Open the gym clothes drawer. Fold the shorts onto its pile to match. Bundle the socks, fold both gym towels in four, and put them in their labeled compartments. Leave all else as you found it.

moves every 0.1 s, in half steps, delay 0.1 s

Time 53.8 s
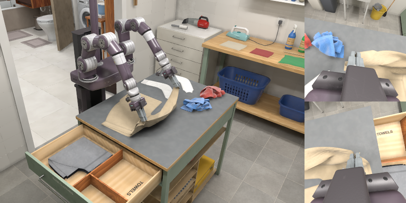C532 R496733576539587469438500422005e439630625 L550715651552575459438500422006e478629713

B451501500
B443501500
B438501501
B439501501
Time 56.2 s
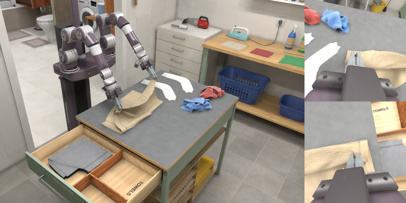C532 R458733607539587469438500421005e401630654 L511714681552574458438500422006e440629743

hold
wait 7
R496500502500502500500 L494498503502502502500
R494502503502504502500 L488500505504506504500
R490504505502506504500 L479502510505508508500
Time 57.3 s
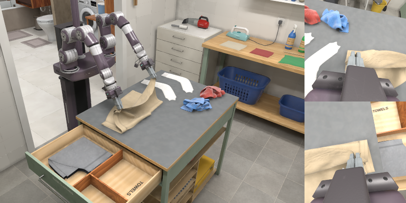C532 R458733607539587469437500422005e401630654 L511714682551575459437500422006e441629743

R488506505502506504500 L473504515505510508500
R485510507498504498500 L467504517
R483514510493502495500 L466506519500504500500
R481512512493500491500 L466504519
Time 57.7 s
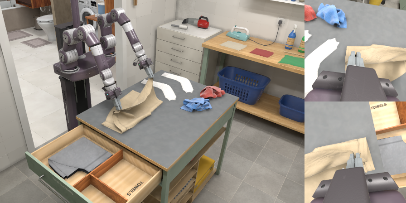C532 R456735608537587468435500424005e403628653 L506716684546578458433500426006e442622742

R483510510495500492500 L471506517500502500500
R489508507495500494500 L479506510498504500500
R490510505496500496500 L482508506
R490508505496500496500 L485506509
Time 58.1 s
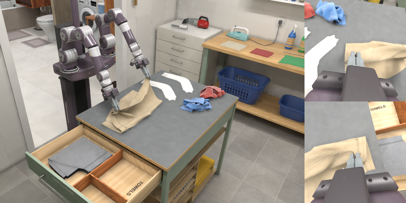C532 R453738609541584464435500424005e400631655 L500717687546577456431499427006e438624746

R489506507495502494500 L481504512500500498500
R485510509495502494500 L473506517e498484498
R483516510495500494500 L464514521500500496500e497484494
R483518508495500492500e503502492 L462526528502502498500e503484492
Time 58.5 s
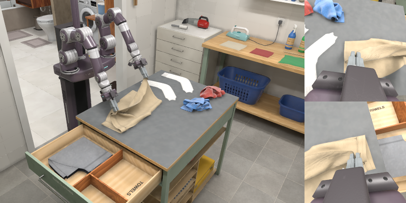C532 R451740611544581461434500425005e399633656 L496717689546577455431499428006e436623747

R481526510495502494500e496522500 L460540528e503498492
R485522507495502494500e496522502 L462534522502504502500e505500489
R485520507495502494500e502520498 L462536524
R485518507495502494500 L464538521502502502500
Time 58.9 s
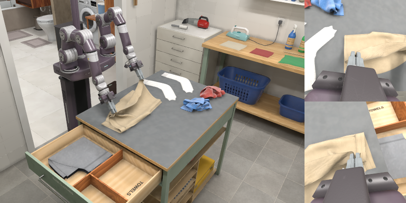C532 R448745612547578458434500425005e400636655 L488726694545578456429500429006e437621746

R485518507493500495500 L466542521502502502500
R488516505 L468540521502504504500
R488516505496502496500 L470538519
R490514505498502496500 L471536517502502502500
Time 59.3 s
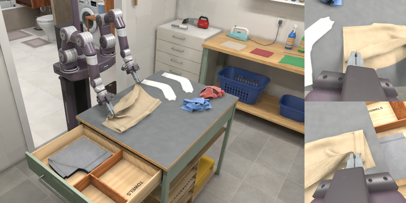C532 R445749613549575456433500425005e400640654 L482734699543579456428500431006e438625744

R490514505498500496500 L471538517502502502500
R490514505498500496500 L474538519502502504500
R488514505498502498500 L475536516502504504500
R490512505498502498500 L477536516
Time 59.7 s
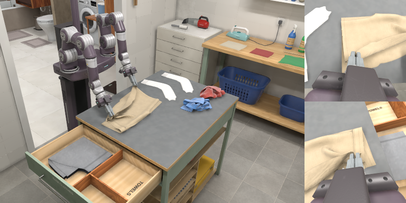C532 R443753614551573454433500426005e401643653 L476743702541580457427500432006e440629741

R492512503 L477538516502502502500
R492512503498500498500 L479536514504502504500
R492510503498500498500 L481536512
R492508503498502498500 L485532511502502502500
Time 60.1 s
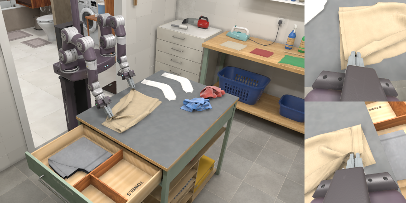C532 R442756614551572453432500426005e401646652 L472751705538582458426500433006e442634738

R494504503 L489524509502502502500
L493514507
hold
hold
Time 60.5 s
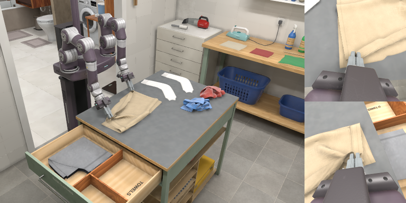C532 R441757614551571452432500427005e402648652 L470755706537583458425500433006e444639736

hold
hold
R500500500
hold
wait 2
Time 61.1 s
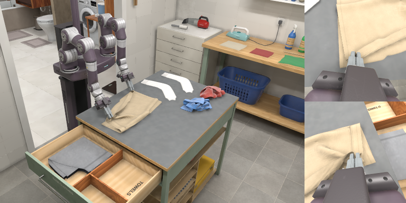C532 R441757614551571452432500427005e402648651 L470755706537583458425500433006e444639736

R494498503498500498500 L496500504
R490500503 L495502509e506502495
R486500503498502498500 L493504515500498500500e509504493
R484502503e498502498 L492506517e511506491
R484502503500502498500e492504501 L491506515500498500500
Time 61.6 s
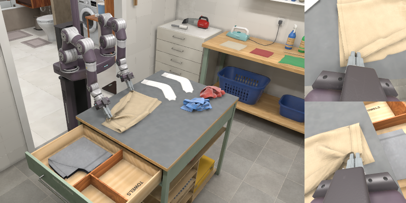C532 R440757614552570451431500427005e402648651 L470756707537583458426500433006e445639735

R488500501500502498500e492504503 L495504511500498500500
Re496502502 L497500506
hold
hold
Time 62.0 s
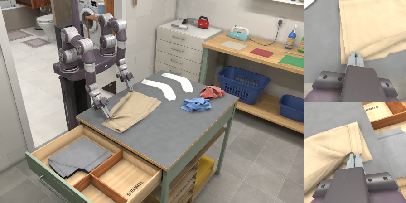C532 R437758615552569450431500428005e400649651 L469757709538583459427500432006e445640735

hold
R498498502500500500508 L498500504500500500508
R496498502500500500532 L497498506500500500532
R492498503 L497498508
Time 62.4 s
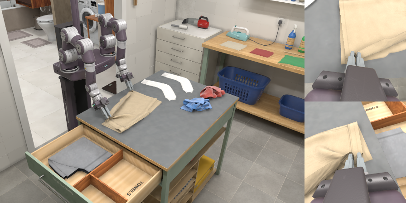C532 R438758615552569450431500428028e400649651 L469757709538583459427500432023e445640735

R492496503500502500510 L497496506500500500511
R490490505502502502500 L495492507502500502500
R491484509505500506505 L491482507502500502504
R489468511507500507500 L490468505504500504500
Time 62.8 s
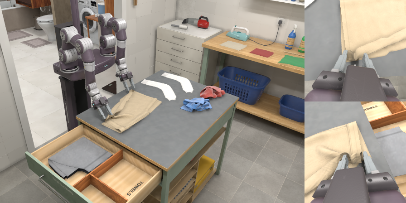C532 R436757615551570451430500429053e400648651 L468756711537584460427500432053e445639736

R489454513507500509500 L490456505507502505503
R487450515509498511500 L490450503509502507500
R486454519511494515504 L492450501511502509500
R488458525516492519500 L496452496513504511500
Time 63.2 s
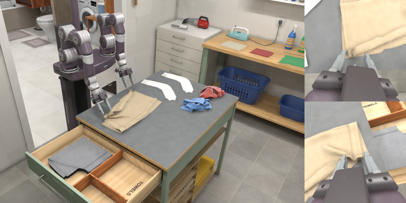C532 R434748618546577455431500428057e396638655 L466747711533587464426500433055e441630739

R491460531516488521500 L499454492515504513500
R496460541516486523500 L501454486515504515500
R499462548518486522500 L502454482517504514503
R501460556518488522500 L508452479517504512500
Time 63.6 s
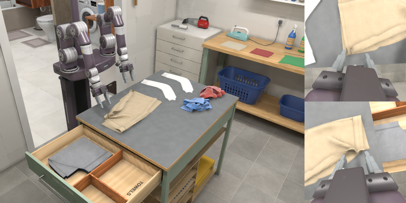C532 R432740625537587468437498422057e392626661 L465738709524593472424500435055e436620743

R502460560518488522503 L508452473515504515500
R504464560516488521500 L508456473515504513500
R506468560514488519500 L509460473513502511500
R507474556514490517500 L510464475513502509500
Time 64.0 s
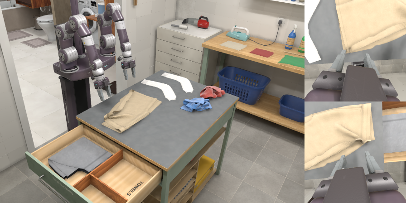C532 R432732637525595481444498417060e389618668 L467728704514598483422500437058e435614744

R507478548511492513500 L508470479509502507500
R503484536509494509500 L507480485507502505500
L503490494
R501496506
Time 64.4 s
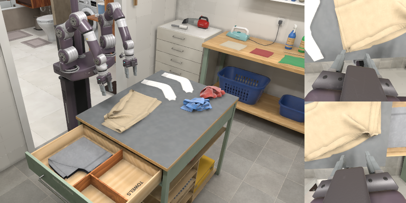C532 R433728645518598489449500414060e389614672 L469723700509599489421500438058e436613742

hold
hold
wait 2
R498500502
R498502502 L500500500
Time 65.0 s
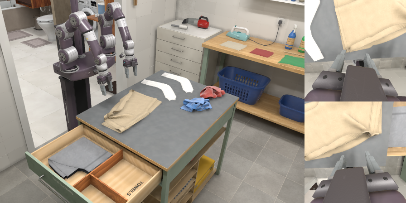C532 R434728645518598489449500414060e389614672 L469723700509599489421500438058e436613742

hold
hold
R500498500 L498498502
R502498500500500500504 L498500502500500500505
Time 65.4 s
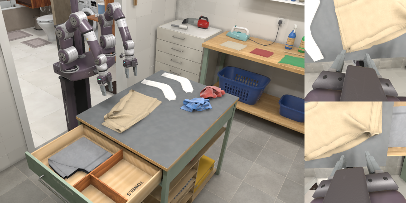C532 R434728646518598489449500414060e389614672 L469723700509599489421500438058e436613741

R514506497500498502500 L504512496500494502500
R531518493502496504506 L509528487502488502510
R553530487503492506500 L516544480502480504500
R567538482505492508507 L522556474503474506507
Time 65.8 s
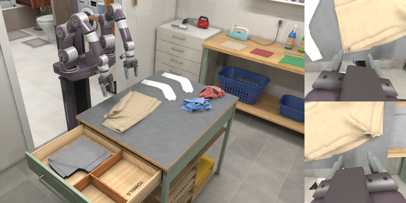C532 R437730645516598490450500413070e393616670 L470726699508599490424500435070e439615739

R567542482505490510500 L524558474503472506500
R563542484505490510506 L520556476505472506506
R555540487503490508500 L516554480505470506500
R545540490503490508507 L512552483503470506507
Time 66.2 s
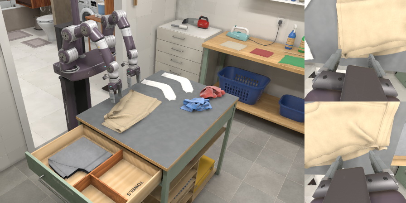C532 R451739641510599495456500410083e407626664 L475738693505600495438499421083e447624728

R535540493505490508500 L509548487502472504500
R527540493505492510504 L507546491502472504504
R518540496503492508500 L503544494502476504500
R508540499503494506500 L502544498502480504500
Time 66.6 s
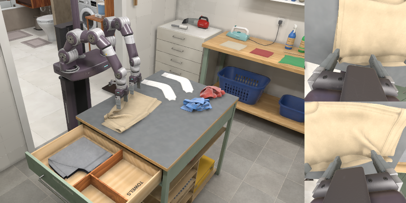C532 R459748639503600499462500407094e417637661 L477749690502600499456500410094e453633721

R502544500 L500544500500488502500
R498548500500498500500 L498544500
R498546500 L498540500
R500540500 L498536500
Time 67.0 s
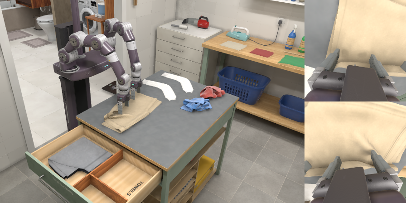C532 R460758638500600500465500406094e421645659 L478759689500600500465500406094e456641717

R498526502 L496524502
R494514503 L496512502
R488504505 L488502505
R481502508 L481500508
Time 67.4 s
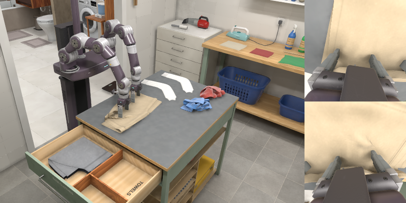C532 R460764638500600500465500406094e423650658 L478764689500600500465500406094e458645715

R469500513 L471500513
R461500516 L463502516
R454500518 L454502518
R450500519 L450502519
